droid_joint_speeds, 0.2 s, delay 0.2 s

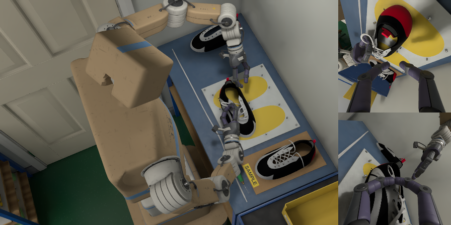R joints 25 1 -72 39 1 42 59, 379 94 76, 36 93 -3, 53 -18 83, 0, tips 0 -8 131, 0 5 132. L joints 68 24 -80 54 -64 15 -28, 465 139 126, -3 -57 -82, 80 48 -36, 21, tips 0 19 146, 0 -18 146. Torso joints 620. Base. Camera 51 -580 1660, 5 43 -90, 92 -37 -12

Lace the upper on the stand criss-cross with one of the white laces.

[0.00, 0.00, 0.00, 0.00, 0.00, 0.00, 0.00, 1.00, 0.000, 0.000, 0.000, 0.000, 0.000, 0.000, 0.00, 0.00, 0.00, 0.00, 0.00, 0.00, 0.00, 0.84, 0.000, 0.000, 0.000, 0.000, 0.000, 0.000, 0.000, 0.000, 0.000, 0.00]
